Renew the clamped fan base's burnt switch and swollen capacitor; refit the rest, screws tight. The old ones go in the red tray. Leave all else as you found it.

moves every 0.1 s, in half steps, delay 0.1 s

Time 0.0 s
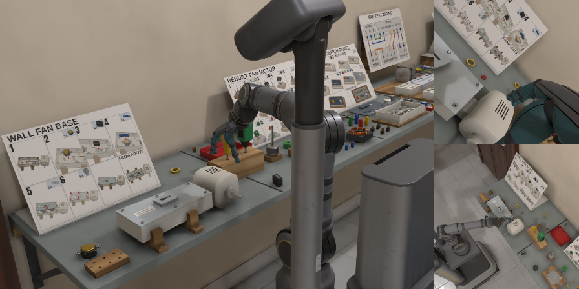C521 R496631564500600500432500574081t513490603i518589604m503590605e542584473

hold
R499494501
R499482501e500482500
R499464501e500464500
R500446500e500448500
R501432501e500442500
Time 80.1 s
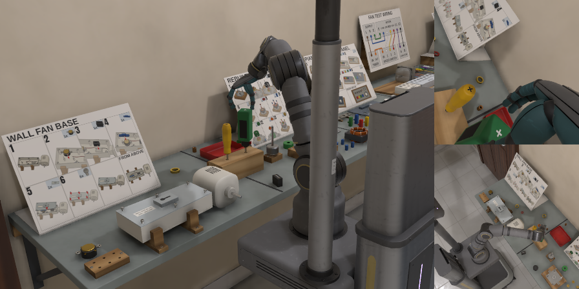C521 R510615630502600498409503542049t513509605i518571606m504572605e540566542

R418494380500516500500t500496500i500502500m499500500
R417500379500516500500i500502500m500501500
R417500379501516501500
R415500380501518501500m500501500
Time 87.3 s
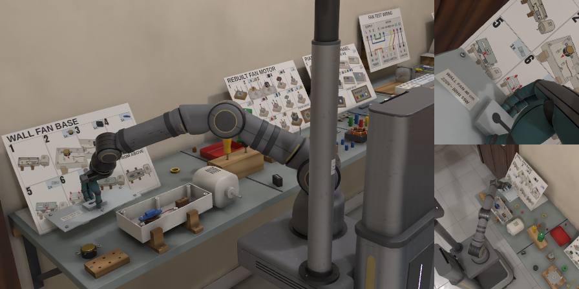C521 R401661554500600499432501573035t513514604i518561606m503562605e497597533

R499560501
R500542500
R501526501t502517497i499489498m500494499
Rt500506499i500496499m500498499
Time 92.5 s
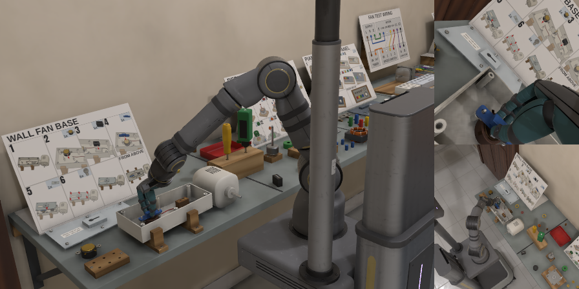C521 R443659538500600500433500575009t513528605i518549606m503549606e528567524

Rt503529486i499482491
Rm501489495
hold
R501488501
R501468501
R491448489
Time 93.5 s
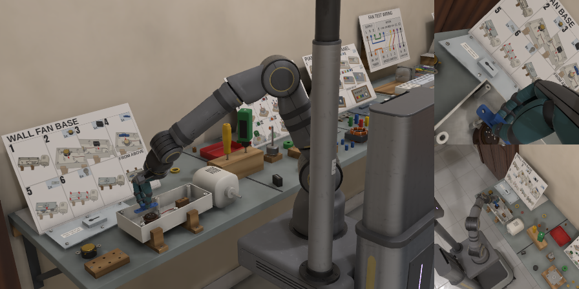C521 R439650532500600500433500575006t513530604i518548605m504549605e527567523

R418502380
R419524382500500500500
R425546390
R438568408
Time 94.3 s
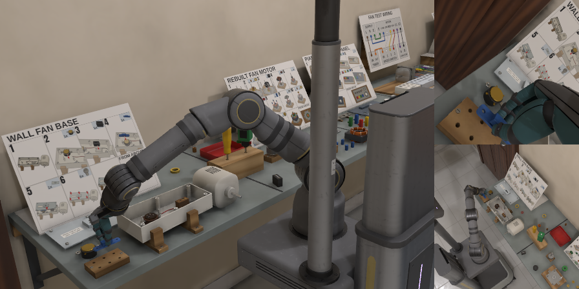C521 R420662503501600500434501575006t513530604i518548605m504549605e506584513

R500540500
Rt502515495i499491497m500494498
R501510501t500499500i500499500m500499500
Ri500501500m500501500
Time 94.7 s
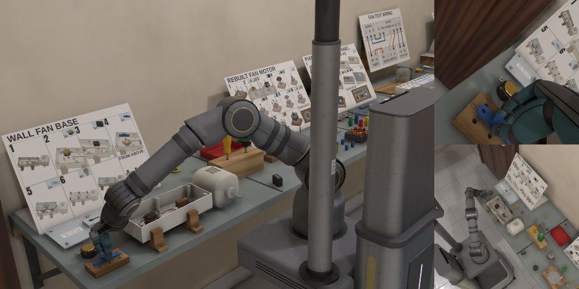C521 R420669503500600500433500575007t513529604i518548605m504549606e504586512

Rt500499500i500501500m500502500
Rt500499500i500502500m500503500
Rt500498500i500503500m500504500
R500500503t500495500i500506500m500505500
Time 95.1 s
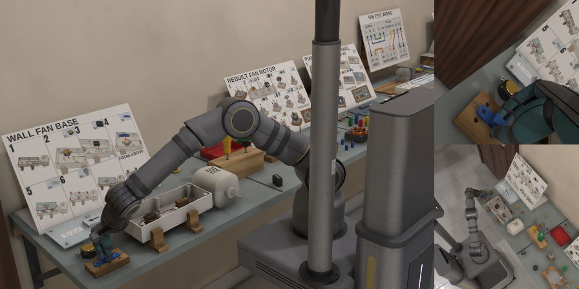C521 R420669503500600500433500575012t513526605i518551606m504552606e504586512

Rt500496500
Rt500498500
Ri500501500
R501488501
R501472501
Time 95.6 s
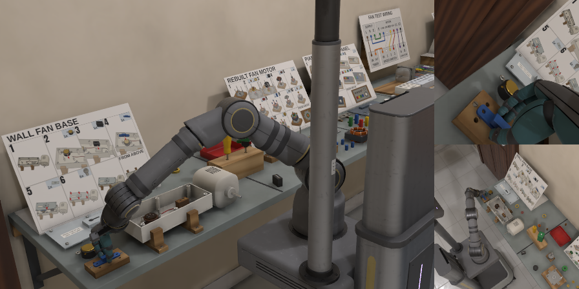C521 R419670503500600500433500575020t513523605i518556606m504556606e504586512

R503448506t500495500i500505500m500505500
R509426514t500490500i500510500m500510500
R519410529t500485500i500514500m500514500
R532402547
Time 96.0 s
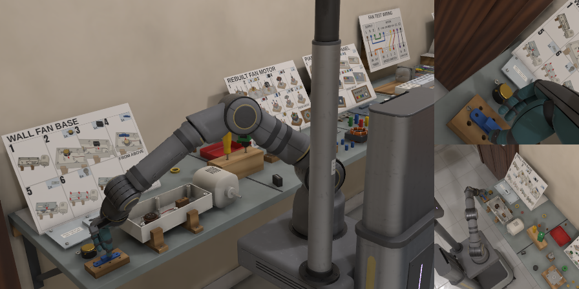C521 R420662504500600500433500575032t513518605i518562606m504562606e507582513

R545408568
R557424585t500497500
R566450599
R572476607
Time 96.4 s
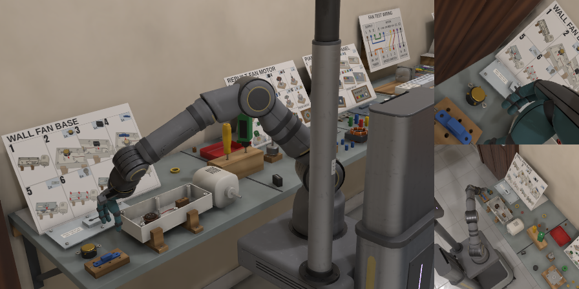C521 R427648514500600500433500574049t512508605i518570606m504570606e518572519

R573500609
R573520606
R564530592
R551532574
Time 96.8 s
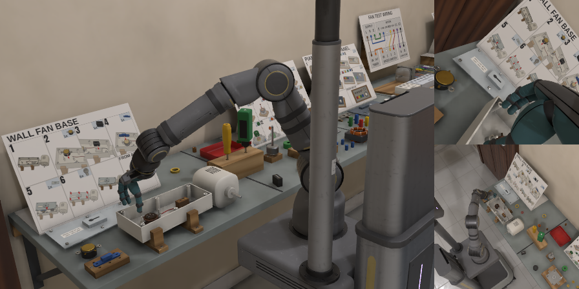C521 R438648530500600500433500574050t512508605i518570606m504570606e529567523

R535526550
R519516529
hold
hold
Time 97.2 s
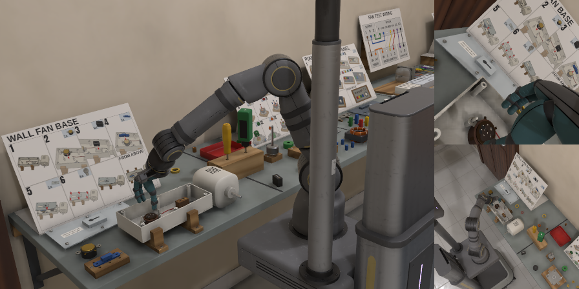C521 R443652538500600500433500574050t512508605i518570606m504570606e531566524

hold
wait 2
R500514500500502500500
R500528500
R500542500
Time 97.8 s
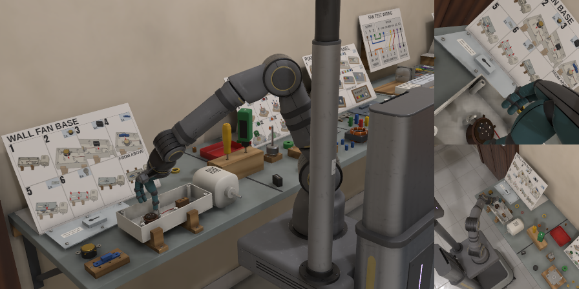C521 R443653538500600500434500575050t512508605i518570606m504570606e530566524

R500546500
R500546500
R500540500t500503500i500498500m500497500
R501530501t500505500i500495500m500495500
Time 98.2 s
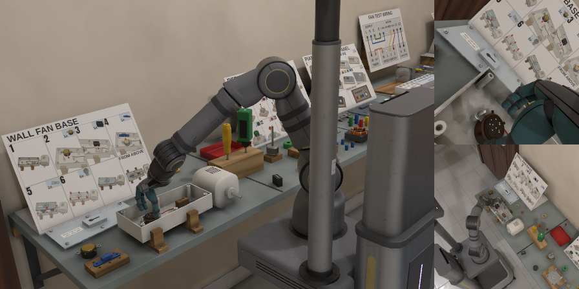C521 R443660538500600500434500575050t512508605i518570606m504570606e526568524

R501518501m500494500
R501510501t500505500i500495500m500494500
Rt500504500i500495500m500494500
Rt500504500i500494500m500494500
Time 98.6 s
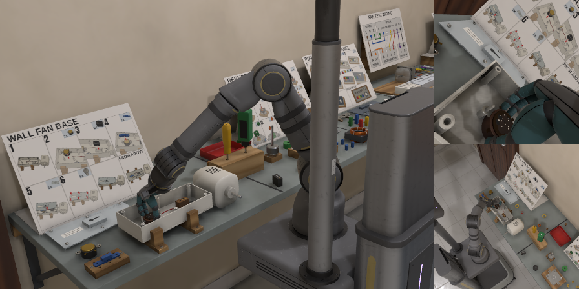C521 R443663538500600500434500575039t513513605i518565606m504564606e525569523

Rt500499500i500494500m500499500
Ri500496500
Rt500507499i500496499m500497499
Rt501514497i499493498m500494498
hold
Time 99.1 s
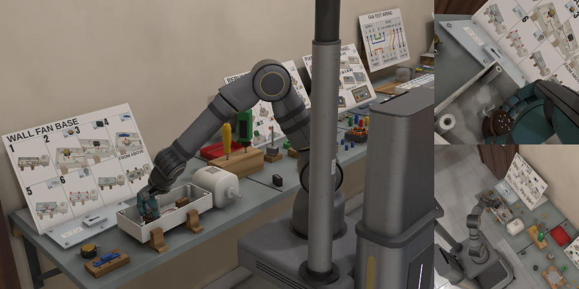C521 R443664538500600500434500575034t513514605i518560605m504561606e525569523

R501488501t501513498i500492499
R501468501i500492498
R502438504
R504406507
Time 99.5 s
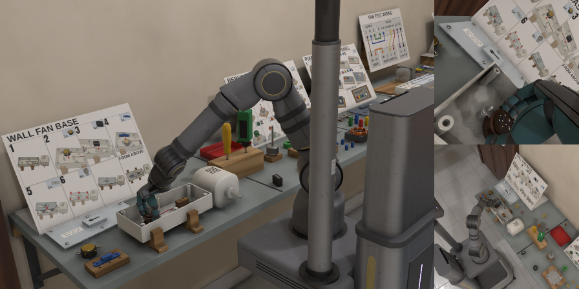C521 R443660538500600500434500575033t513514604i518560605m504561605e527568524

R512398531499504501500
R527412567500510500500
R539436607500516500500
R548456632500520500500
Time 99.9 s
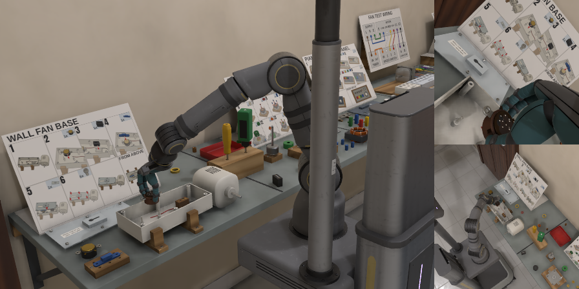C521 R446646545500600500437500578033t513514604i518560605m504561605e535564524

R553468642500520500500
R554476646500520500500t501515498m500494499
R554482646500520500500t501516497i499491498
R554486646500518500500t501518496i499490498m500493498
